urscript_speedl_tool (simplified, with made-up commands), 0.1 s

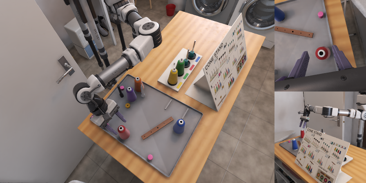R -153 673 220, 42 86 -28, -57 0 -82, 55. Base. Camera 820, -9 86 50, 99 11 0

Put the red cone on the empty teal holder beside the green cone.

speedl(in_tool([0.000, 0.000, 0.000, 0.00, 0.00, 0.00]), a=5)
rq_move(128)
set_base([0.000, 0.000, 0.00])
